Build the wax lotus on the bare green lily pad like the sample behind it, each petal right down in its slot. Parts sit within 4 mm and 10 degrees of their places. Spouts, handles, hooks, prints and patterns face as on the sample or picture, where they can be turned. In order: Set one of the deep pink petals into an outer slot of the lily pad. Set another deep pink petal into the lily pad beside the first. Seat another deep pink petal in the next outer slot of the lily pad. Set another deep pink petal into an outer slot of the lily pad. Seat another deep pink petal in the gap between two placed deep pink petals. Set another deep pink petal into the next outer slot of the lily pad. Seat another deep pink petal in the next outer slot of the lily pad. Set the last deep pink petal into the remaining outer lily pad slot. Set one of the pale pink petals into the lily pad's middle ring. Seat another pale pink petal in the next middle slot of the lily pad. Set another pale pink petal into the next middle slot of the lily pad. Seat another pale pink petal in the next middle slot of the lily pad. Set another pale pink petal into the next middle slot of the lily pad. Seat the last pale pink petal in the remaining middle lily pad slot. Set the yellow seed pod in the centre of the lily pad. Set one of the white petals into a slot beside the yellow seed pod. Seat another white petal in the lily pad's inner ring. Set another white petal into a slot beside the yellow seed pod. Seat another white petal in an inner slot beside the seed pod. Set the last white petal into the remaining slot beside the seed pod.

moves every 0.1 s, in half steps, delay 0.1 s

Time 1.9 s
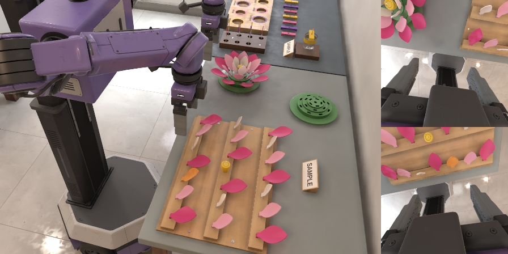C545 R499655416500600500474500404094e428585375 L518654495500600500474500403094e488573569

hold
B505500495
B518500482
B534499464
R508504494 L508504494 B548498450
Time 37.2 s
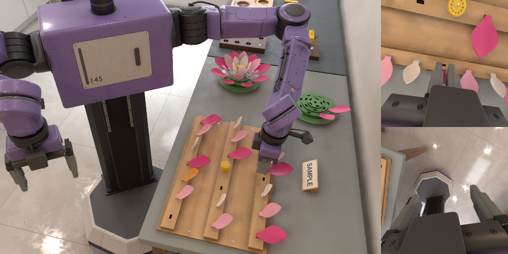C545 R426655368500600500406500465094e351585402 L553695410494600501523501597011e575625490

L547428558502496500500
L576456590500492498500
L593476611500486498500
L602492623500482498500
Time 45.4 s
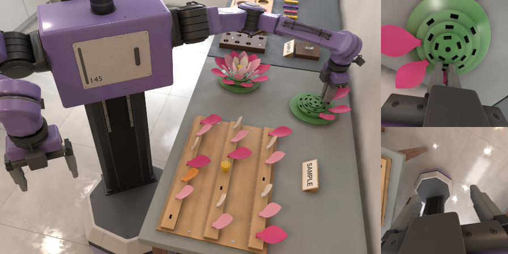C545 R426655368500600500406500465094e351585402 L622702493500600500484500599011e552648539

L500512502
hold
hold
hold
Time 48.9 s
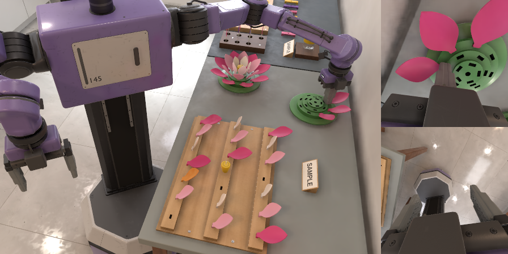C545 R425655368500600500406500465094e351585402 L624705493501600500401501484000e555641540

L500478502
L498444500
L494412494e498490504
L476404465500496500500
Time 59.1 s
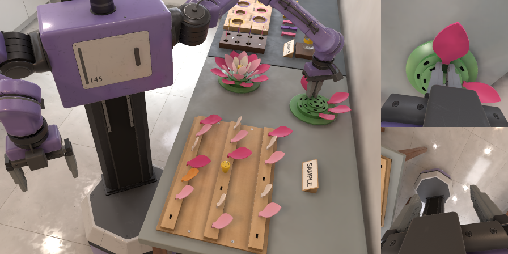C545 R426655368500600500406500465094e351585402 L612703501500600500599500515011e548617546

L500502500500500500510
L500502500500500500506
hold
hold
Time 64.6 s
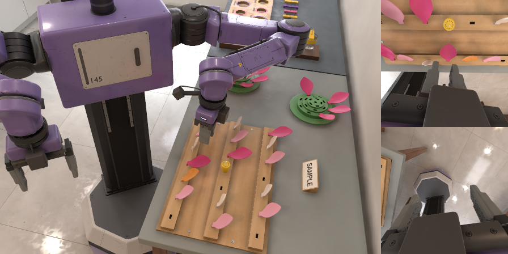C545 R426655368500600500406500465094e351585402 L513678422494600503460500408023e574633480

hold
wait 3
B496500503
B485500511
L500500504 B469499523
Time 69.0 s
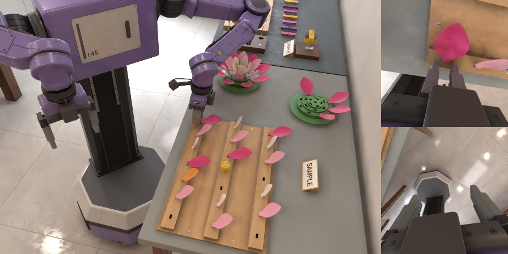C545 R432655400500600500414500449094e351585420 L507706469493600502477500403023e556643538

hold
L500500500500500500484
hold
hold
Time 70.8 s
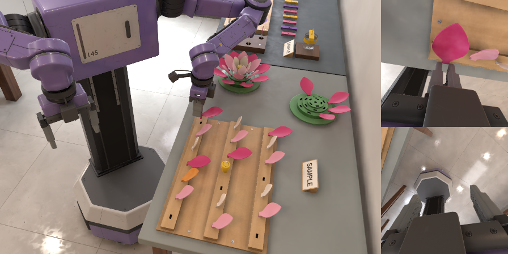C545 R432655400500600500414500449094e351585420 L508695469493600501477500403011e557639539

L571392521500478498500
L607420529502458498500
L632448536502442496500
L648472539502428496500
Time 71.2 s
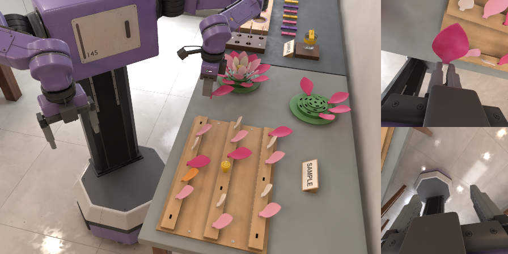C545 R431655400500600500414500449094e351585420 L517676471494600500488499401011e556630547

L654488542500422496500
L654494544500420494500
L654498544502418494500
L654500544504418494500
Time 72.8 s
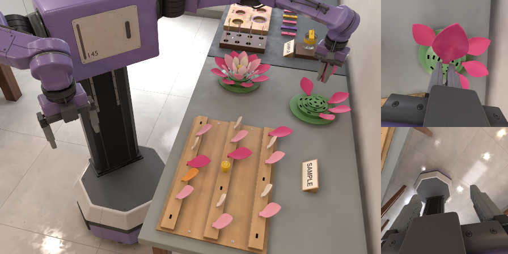C545 R432655400500600500414500449094e351585420 L617686498499600500581501442011e555631554

L504562500
L500532500
hold
hold
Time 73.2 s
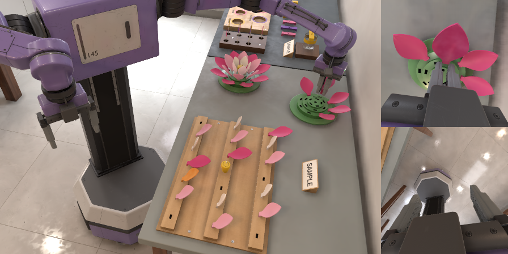C545 R432655400500600500414500449094e351585420 L619699499500600500581500442011e555633552

L500502500
hold
hold
L498508500
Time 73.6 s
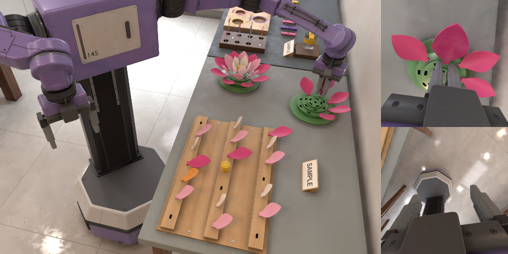C545 R432655400500600500414500449094e351585420 L619699499500600500581500442011e555633552

L496514500
L496518500
L498518500
L500516500
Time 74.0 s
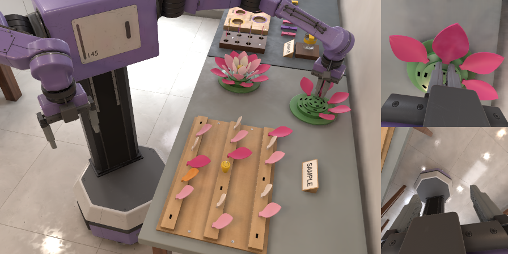C545 R432655400500600500414500449094e351585420 L619702499500600500581500442011e555634552

L500514500
hold
L500506500
hold
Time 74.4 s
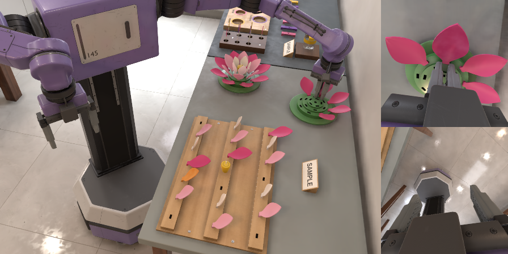C545 R431655400500600500414500449094e351585420 L619703499501600500581499442011e555634552

hold
L500500500
hold
hold
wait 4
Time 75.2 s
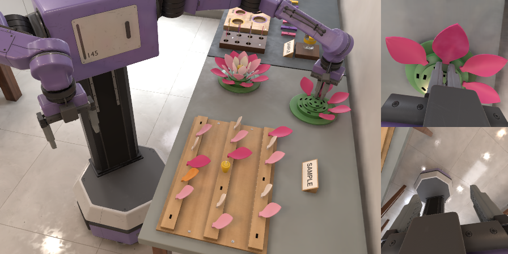C545 R432655400500600500414500449094e351585420 L619703499500600500581500442011e555634552

hold
L500500500500500500510
L500500500500500500506
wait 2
L500498500498500502500
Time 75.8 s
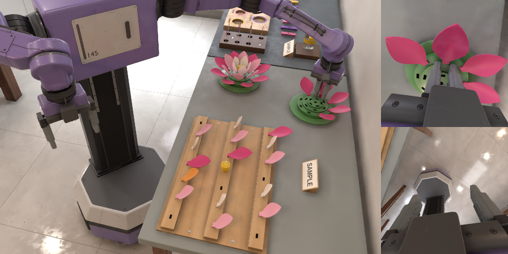C545 R432655400500600500414500449094e351585420 L619703499500600500581500442017e555634552

L500494500488500509500
L500488500475500519500
L502484502463500528500
L504484502457500530483
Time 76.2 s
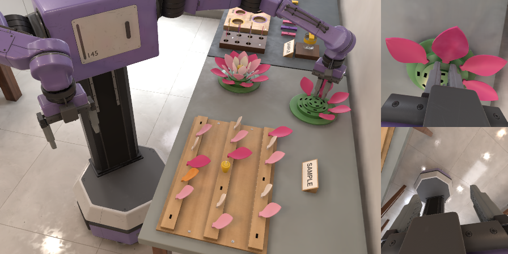C545 R432655400500600500414500449094e351585420 L619702499494599491581500442017e555634552

L504488502467500520500
hold
hold
L498500500
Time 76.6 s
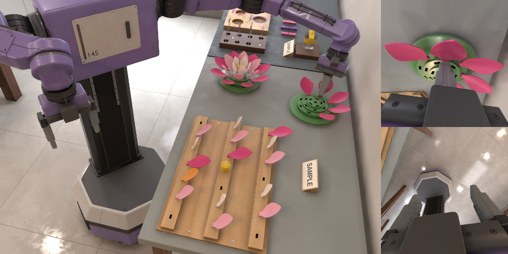C545 R432655400500600500414500449094e351585420 L619700499482595474581499442000e555634551

L498508500
L498518502
L500524502
L500524500
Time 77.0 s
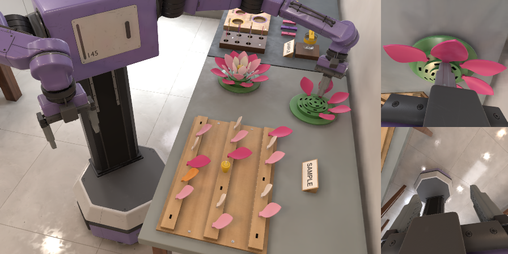C545 R432655400500600500414500449094e351585420 L619702499482595474581499442000e555635551

L500522500
L500520502
hold
hold
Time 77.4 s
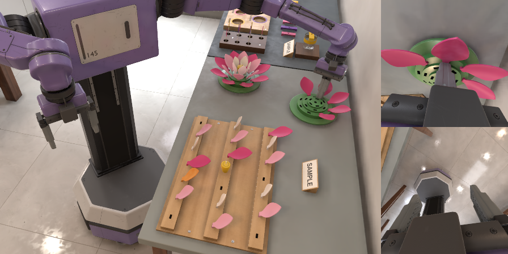C545 R431655400500600500414500449094e351585420 L619704499483595474581499442000e555635551

hold
L500498502
L500480502
L500446500
L494416496
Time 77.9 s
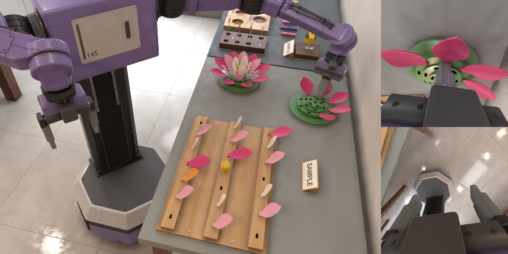C545 R432655400500600500414500449094e351585420 L619704499482595474581499442000e555635551

L469406482502504500500
L440418465502508500523
L407444443504516498500
L385466428504524498500
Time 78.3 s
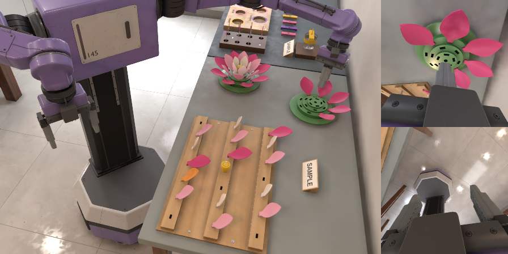C545 R431655400500600500414500449094e351585420 L615689497482595475580499440000e554631556

L370484420504534496500
L364494417506540496500
L362500417506544494500
L362500415506544494500
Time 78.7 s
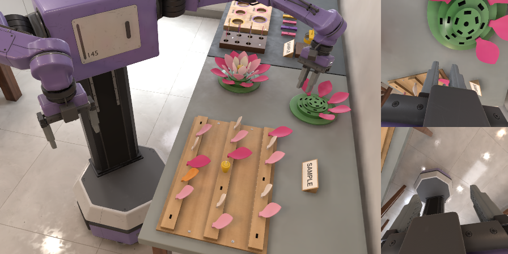C545 R432655400500600500414500449094e351585420 L594685484481596481569499427023e553630561

Re502500500 L362502417504546494500e512510465
L362502415504546494500e516512449
L364502417504546494500e517514437
L366500415502544492500e518510425
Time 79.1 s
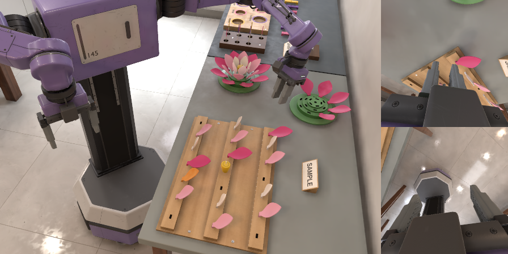C545 R432655400500600500414500449094e351585420 L570685470482598490547500411023e554631555

L368500418502544492500e514514413
L366500417502544492500
L366500417502544492500
L368500416500544492500
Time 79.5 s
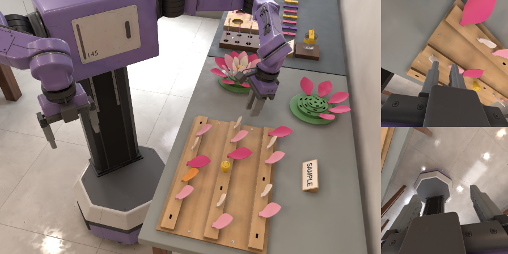C545 R432655400500600500414500449094e351585420 L547685455485599497521500402023e557633541

L368500416498544492500e490510377
L368500416498544492500e480510373
L368500416498540492500e468508368
L370502418498534492500e456504368
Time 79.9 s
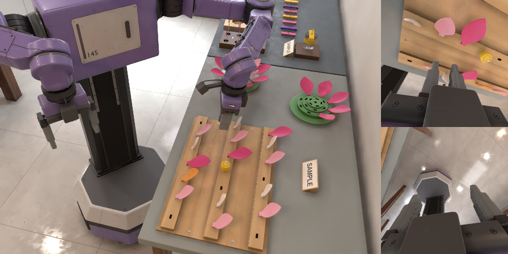C545 R432655400500600500414500449094e351585420 L523685440490599501494500400023e556634520

L382510424498524496500e452506384
L397518435498514498500e453512406
L430526455498506500500
L459530474
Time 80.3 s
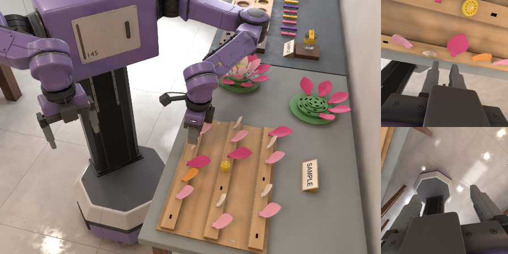C545 R431655400500600500414500449094e351585420 L502686427494600502477500403023e548635499

L485522489
hold
hold
L500500500
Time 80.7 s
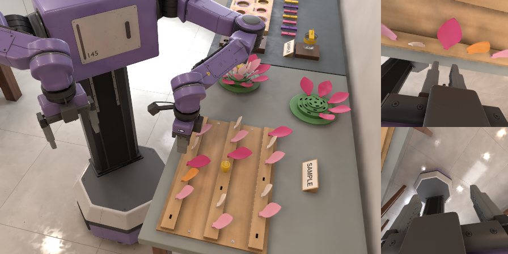C545 R432655400500600500414500449094e351585420 L497690424494600501477500403023e545637494

hold
L500502500
L502516500
L502532500
L500552500e496532502
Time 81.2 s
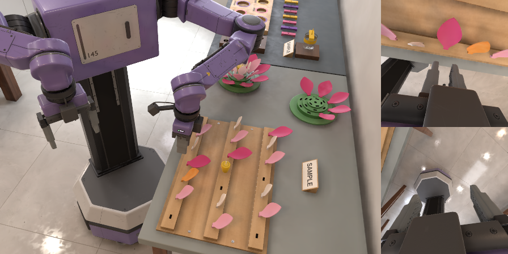C545 R432655400500600500414500449094e351585420 L497691424493600501477500403023e545637494

L500562500e494538502
L500564500e494540504
L500556500
L500540500
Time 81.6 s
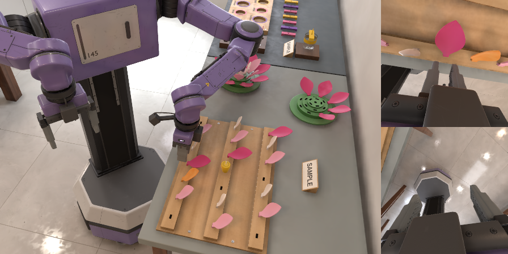C545 R432655400500600500414500449094e351585420 L497701423494600501477500403023e544643494

L500526500
hold
hold
hold
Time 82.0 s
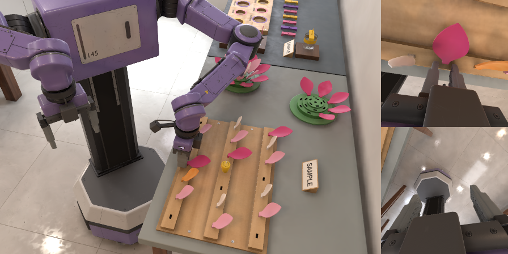C545 R432655400500600500414500449094e351585420 L497706423493600501477500403023e543646495

L500500500500500500484
hold
hold
hold
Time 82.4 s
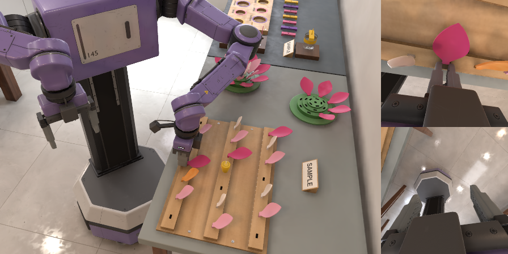C545 R431655400500600500414500449094e351585420 L497707423493600501477500403011e543646495

hold
L502500500500500500504
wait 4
L502490500
L502476500
L500450500e504478498
L500428500e506464496
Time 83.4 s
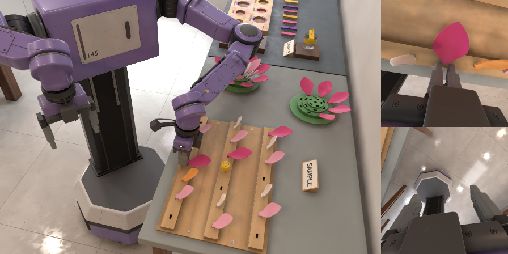C545 R432655400500600500414500449094e351585420 L497704423493600501477500403011e544645495

L498408500e508454498
L504396504e508446498
L521406525
L544426552
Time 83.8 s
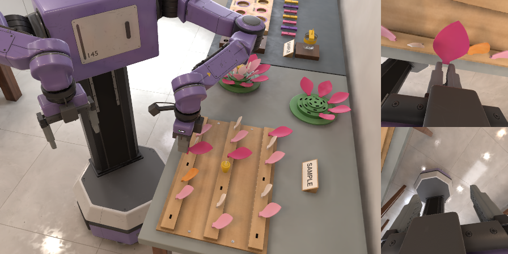C545 R431655400500600500414500449094e351585420 L497688424493600501477499403011e545638494

L574454582e550474593
L595474603e552490621
L609490613e547498638
L613498616502502500500e535502646
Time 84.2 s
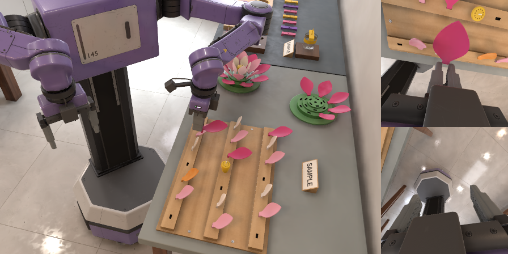C545 R432655400500600500414500449094e351585420 L510680437493600500477499403011e552632508

L615502612502514498500e523500647
L617502608502532498500e509500641
L615504600502562498500e500498626
L610502589502588498500e491500604
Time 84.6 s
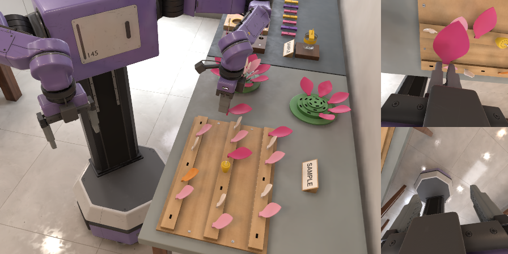C545 R432655400500600500414500449094e351585420 L530680456494600501466499406011e557632533

L596502575500608496500
L585500562500616496500
L576502552498618496500
L572500546498618498500
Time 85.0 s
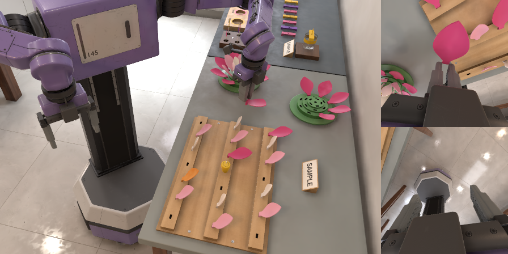C545 R432655400500600500414500449094e351585420 L546680469497600504417499444011e556632549

L570502543498618498500
L572502542500618498500
L572500540498618498500
L572500538498618500500
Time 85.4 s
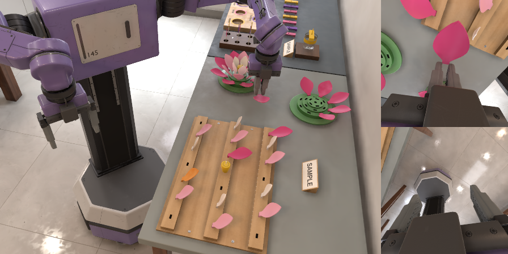C545 R432655400500600500414500449094e351585420 L559680476500600503401500512011e554630557

L572500538498618500500
L572500536498620500500
L572500534498620500500
L574498534498620500500
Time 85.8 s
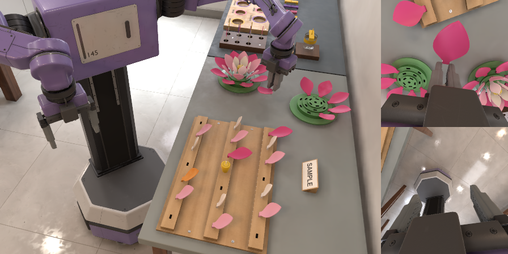C545 R432655400500600500414500449094e351585420 L572680483501600501433500574011e552629563

L574500534500618500500
L576502534500618500500
L582506534500618500500
L592512537500614500500
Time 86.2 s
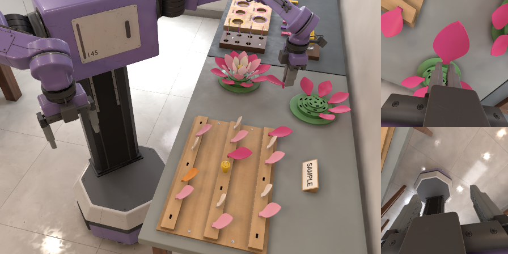C545 R432655400500600500414500449094e351585420 L585680489501600500497500600011e551628565

L600530539500600500500
L602550539500582500500
L577574530500552500500
L545588518500528498500e507518482
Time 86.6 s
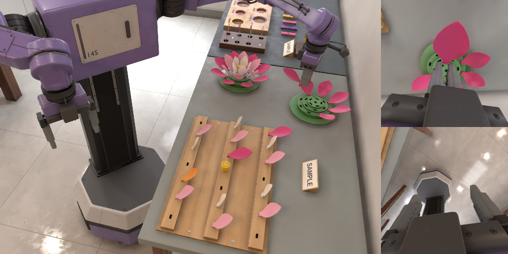C545 R432655400500600500414500449094e351585420 L602686495500600500552500585011e552629563

L516580507e502518490
L502558500e502514492
L498530498e500506494
Le498502498
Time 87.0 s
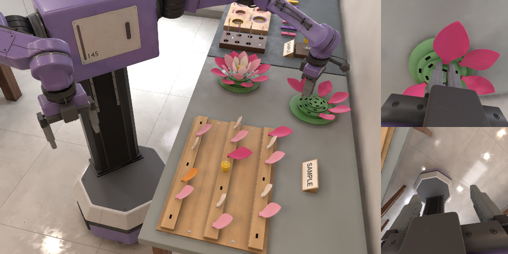C545 R432655400500600500414500449094e351586420 L606699496500600500559500581011e553632561

hold
hold
hold
L498506502
L498512504
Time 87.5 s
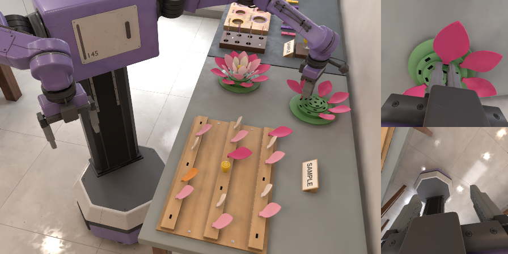C545 R432655400500600500414500449094e351585420 L606700496501600500559500581011e553632561

L498516504
L500514502
L500514500
L500512498
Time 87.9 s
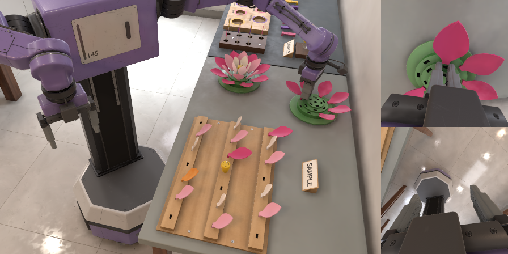C545 R432655400500600500414500449094e351585420 L605702497500600500559500581011e552632561

L500508500
hold
hold
L500504500500500502510
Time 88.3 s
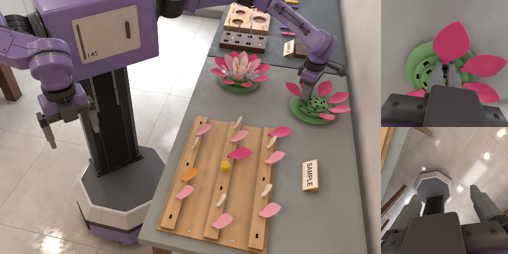C545 R431655400500600500414500449094e351585420 L605703497501600500559500581011e553633560

L500504500500500502506
hold
hold
L500498500496500494500
